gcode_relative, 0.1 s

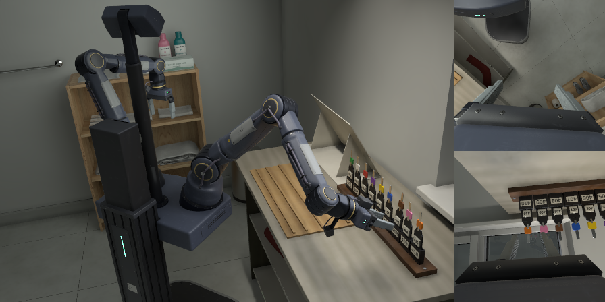R 79 -800 183, 61 -62 -49, 71 70 0, 46. L 356 265 272, 0 0 -100, 0 100 0, 110. Base. Camera -1050 -1055 955, 74 52 -43, 54 -84 -8

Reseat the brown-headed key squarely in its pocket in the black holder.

T1 G91 G1 X18.0 Y2.7 Z-10.0 A0.7 B0.5 C0.0 S46.1
